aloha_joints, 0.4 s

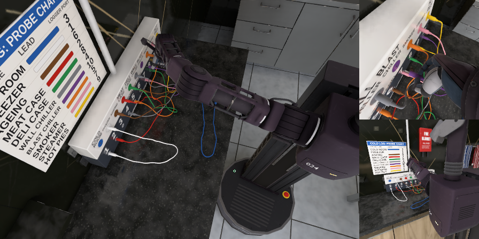R joints 143 68 64 68 -106 -55 41, -57 -737 156, 47 -31 -83, -89 -16 -44, 1, tips 15 29 91, 15 48 92, 6 38 52, -9 36 47, -19 35 43. Torso joints 736. Base. Camera 498 -293 903, -43 -25 -87, -45 89 -3
[2.493, 1.185, 1.117, 1.184, -1.857, -0.953, 0.716, 0.02, 0.015, 0.029, 0.091, 0.015, 0.048, 0.092, 0.006, 0.038, 0.052, -0.009, 0.036, 0.047, -0.019, 0.035, 0.043, 0.736, 0.000, 0.000, 0.000]

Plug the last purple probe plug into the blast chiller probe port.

[2.483, 1.239, 1.087, 1.055, -1.870, -1.002, 0.796, 0.00, 0.016, 0.036, 0.087, 0.016, 0.041, 0.089, 0.006, 0.038, 0.052, -0.009, 0.036, 0.047, -0.018, 0.035, 0.043, 0.736, 0.000, 0.000, 0.000]
